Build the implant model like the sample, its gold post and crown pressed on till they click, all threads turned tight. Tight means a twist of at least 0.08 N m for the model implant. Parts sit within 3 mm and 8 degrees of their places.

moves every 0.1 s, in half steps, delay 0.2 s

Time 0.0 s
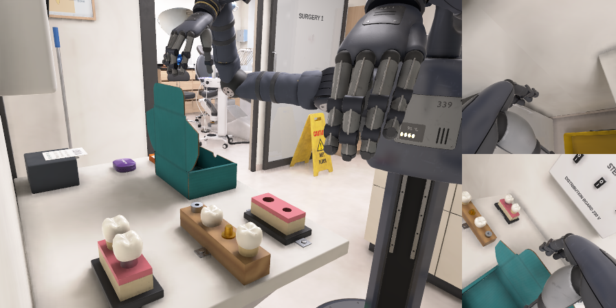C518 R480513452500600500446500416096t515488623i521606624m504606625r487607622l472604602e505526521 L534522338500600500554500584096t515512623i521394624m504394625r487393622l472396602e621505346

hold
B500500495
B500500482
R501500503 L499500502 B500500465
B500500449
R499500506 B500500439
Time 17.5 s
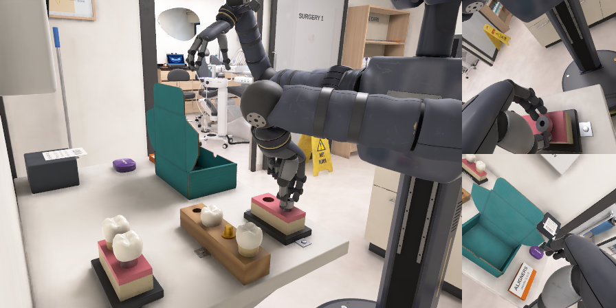C518 R487513504500600500421500439096t515488623i521606624m504606625r487607622l472604602e535526560 L530570397500600500458500409025t514474624i524433625m506435625r490457556l478459551e589526345

L500500498500396500500i500499500r500501505
L500498498502400502500t500501500i500499500r500501504
L500498500502406502500r500499505e554442469
L502498500502414500500t500501500r500501505l501500502e539420487
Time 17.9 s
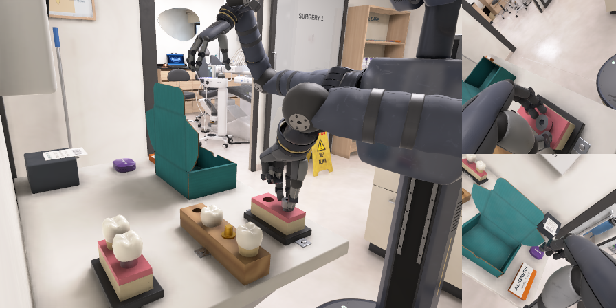C518 R488513504500600500421500439096t515488623i521606624m504606625r487607622l472604602e534527559 L530570396501600499520499402028t515474624i524432625m506432625r490460559l478461554e600523335

L502498500502422500500
L500500502502428500500r500500502
L500500500500430500500r500500501l500500502
L502500500500428500500r500500501e492484511
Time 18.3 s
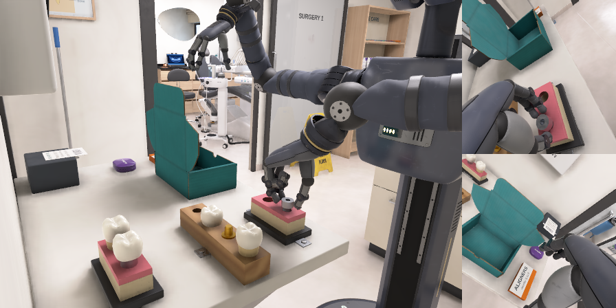C518 R488513504500600500421500439096t515488623i521606624m504606625r487607622l472604602e535526560 L530570396500600500575500434029t515475624i524431625m506431625r490460565l479461557e609509331

L500498500500426500500l500500502e484530499
L498500498500418500500
L498500498500406500500m500499500
L500498502500398500500
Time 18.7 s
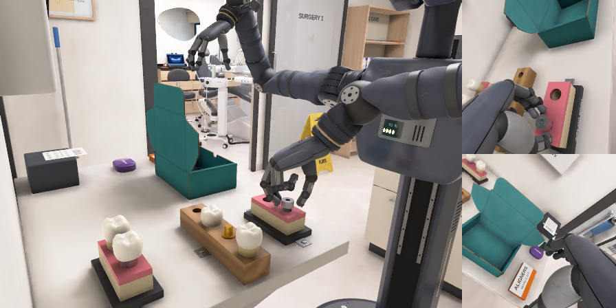C518 R488513504500600500421500439096t515488623i521606624m504606625r487607622l472604602e534526560 L530570396500600500599500489029t515475624i524431625m506431625r490460566l479461559e606506334

L500498502500396500500
L500500500500404500500
L500500500498424500500e447492555
L500500500498450498500t500493500i500506500m500506500
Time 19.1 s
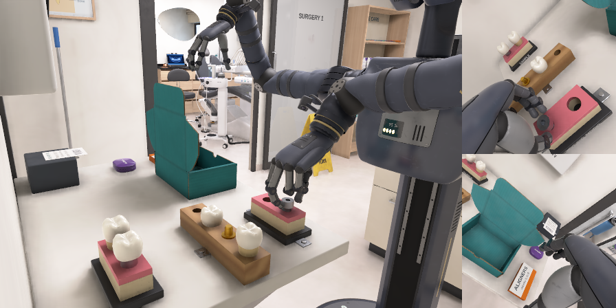C518 R487513504500600500421500439096t515488623i521606624m504606625r487607622l472604602e534526560 L530570396499600501581500559029t515475624i524431625m506430625r490460566l479461559e593504345

L502500500500474498500t500498500i499500500m501500500
L502502500500490498500t501492498i499503499m500503499r500500498l500500499
Lt500501500i500504500m500504500r499500500l501500500
Lt500502501i500503501m500503501
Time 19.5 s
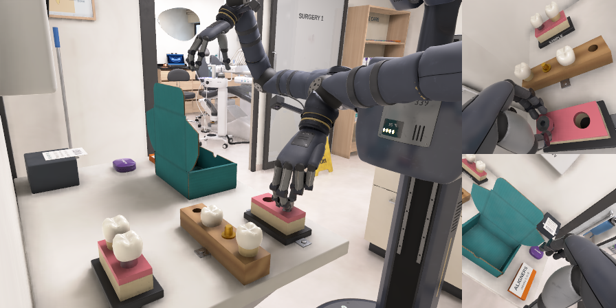C518 R487513504500600500421500439096t515488623i521606624m504606625r487607622l472604602e535526560 L530570396500600500558500581024t515472624i524434625m506433625r490460566l479461559e588504351

Lt500503501i500502501m500503501r500500501l500500501
Li500504500m500504500
L500500500500510500500t501492498i500504499m500503499l500500499
L500500500500530500500t502483495i499508497m500506497r500500497l500500497
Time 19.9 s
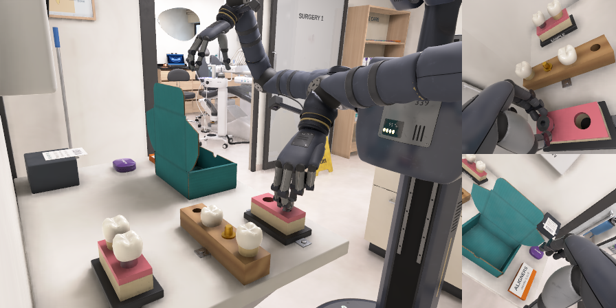C518 R487513504500600500421500439096t515488623i521606624m504606625r487607622l472604602e535526560 L530570396500600500558500582022t515474625i523437626m506436625r490460566l479461560e588504351

L502500500500556500500t502476492i498511496m500508496l501500497
L500500500502582500500t502478493r500500497e555504445
L500498500502600500500i498512496r500500497l501499498
L500498500500604502500l501499498e570514440
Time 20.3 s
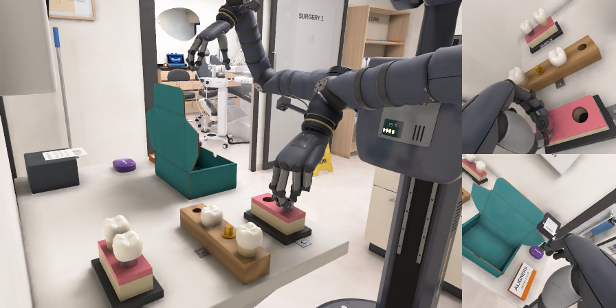C518 R487513504500600500421500439096t515488623i521606624m504606625r487607622l472604602e534526560 L530570396501600500580500561016t515470623i524438625m506440624r490460563l479461557e595504343

L500498500500600502500m499508497r500500497l500500498e562512452
L500498500502590500500r500500497l500500498e549502468
L500498500502582500500
L500498500502576500500r500499497l500499498
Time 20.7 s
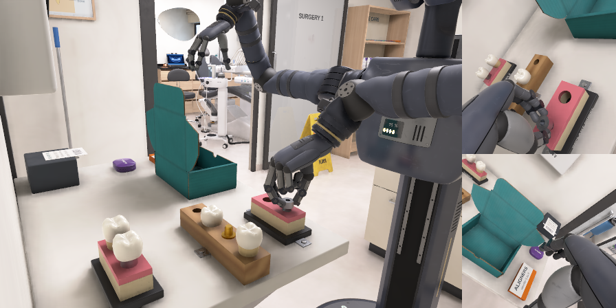C518 R487513504500600500421500439096t515488623i521606624m504606625r487607622l472604602e534526560 L530570396500600499600500490016t515469624i524438625m506440624r490460561l479460555e607506333

L500498500502572500500
L500498500500572500500e497534493
L502498500500578502500i498513496r500499499l500499498
L502500500500582500500
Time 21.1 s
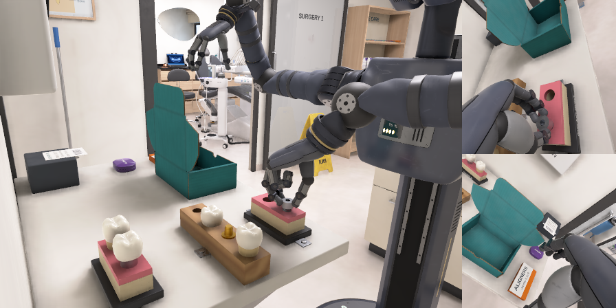C518 R487513504500600500421500439096t515488623i521606624m504606625r487607622l472604602e534526560 L530570396500600500579500439015t515469624i524437625m506440624r490459558l479459552e609512331

L502500500500588500500e455548522
L502500500500596500500r499499499
L502500500500602500500
L502500500500606500500e424518561
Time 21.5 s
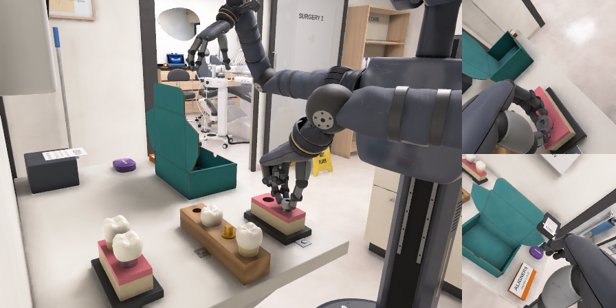C518 R487513504500600500421500439096t515488623i521606624m504606625r487607622l472604602e535526560 L530570396500600500528500404015t515469624i524437626m506440624r490458557l478458551e600523335

L502500500500598502500
L504498501500578502500
L504498499498552500500t501488497i499508498m500505498
L502498498498528500500t500498500i500501500m500501500
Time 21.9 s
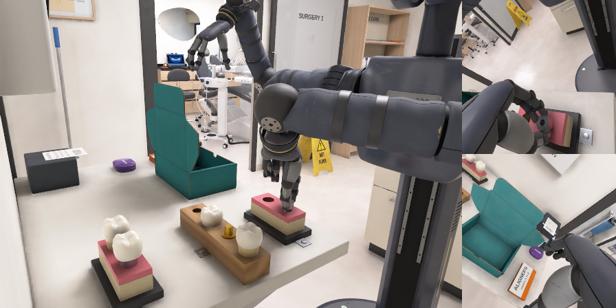C518 R487513504500600500421500439096t515488623i521606624m504606625r487607622l472604602e535526560 L530570397500600501464501407015t515469624i524437626m506440624r490458556l478458551e589526345

Re498500500 Lt500501500i500498500m500499500e492490509
Lt500502500i500497500m500497500
L502500498498488500500t500502500i500496500m500496500
L502500500500468500500t501504500i500494500m500494500r500501501l500501501
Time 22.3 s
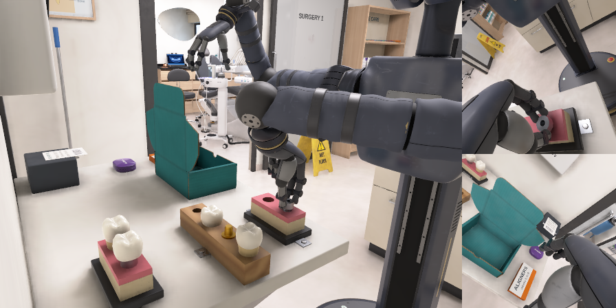C518 R487513504500600500421500439096t515488623i521606624m504606625r487607622l472604602e535526560 L530570397500600501441501419018t514471624i524437626m506439625r490458556l478458551e585525350

L500500500500446500500t501504500i500496500m500494501r500503503
L500500498500422500500r500501506l501502505e557496445
L500500498500404500500t500501500m501498500r500501505l501501504
L500498498500396500500l501502504e576476439
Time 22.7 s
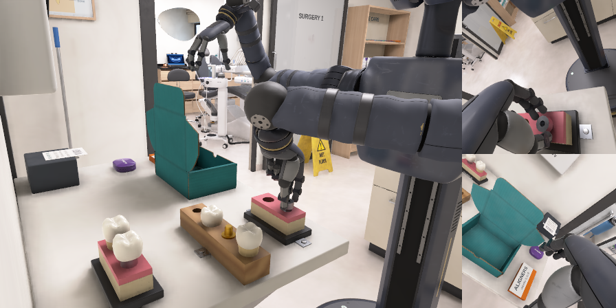C518 R487513504500600500421500439096t515488623i521606624m504606625r487607622l472604602e535526560 L530570397500600500468500405029t515475624i524431626m506432625r490460558l478459552e592525342

L500498498502398502500r500500502l501502503
L500498500502404502500r500500502l501501503e557450466
L500500500502412500500r500500502e542428483
L502500500502420500500r500500502
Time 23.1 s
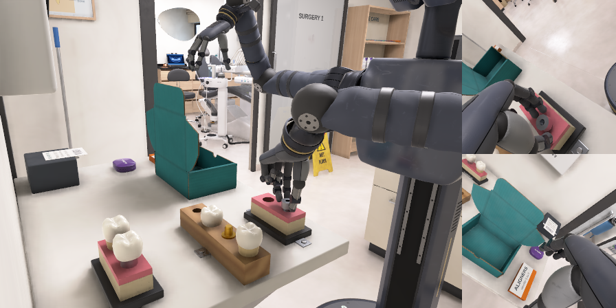C518 R487513504500600500421500439096t515488623i521606624m504606625r487607622l472604602e534526560 L530570396500600500541500409030t515476624i524431626m506431625r490460563l479462557e606518332

L502500500500428500500r500500502l500500501
L500498500500432500500
L500498500500430500500l500499501e495466513
L502500502502428500500e487512504
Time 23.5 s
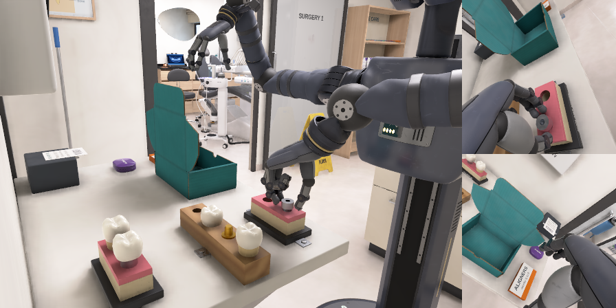C518 R488513504500600500421500439096t515488623i521606624m504606625r487607622l472604602e535526560 L530570396500600500581500441030t515476624i524431626m506431625r490460565l479462558e609505332

L500500500502426500500e477530504
L498500498500416500500
L498500500500402500500
L500498502500396500500
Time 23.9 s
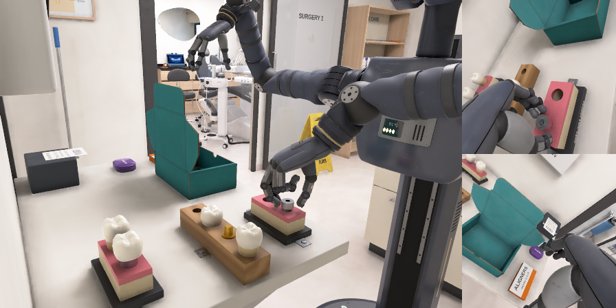C518 R488513504500600500421500439096t515488623i521606624m504606625r487607622l472604602e535526560 L530570396500600501600500497030t515476624i524431626m506431625r490460566l479461559e605504335

L500498502498398500500e431484566
L500500500498414500500
L500500498498436498500t500497500i500505499m500503500
L502500498500462498500t500495500i500507499m500504500
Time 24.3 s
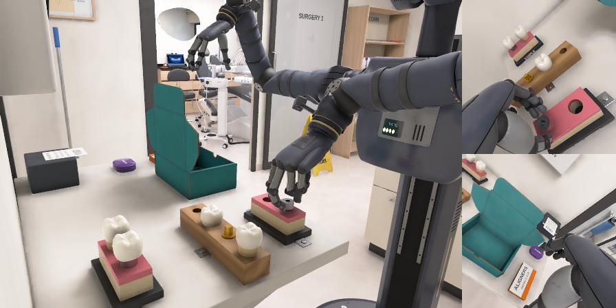C518 R487513504500600500421500439096t515488623i521606624m504606625r487607622l472604602e534526560 L530570396499600500576500565030t515476624i524431626m506431625r490460566l479461559e591502348

L502502500500484500500i500506500m500504500
Lt500496500i500504500m500504500
L500500500t500501500m500504500
L500500500500500498500t500501500i500499500m500504500
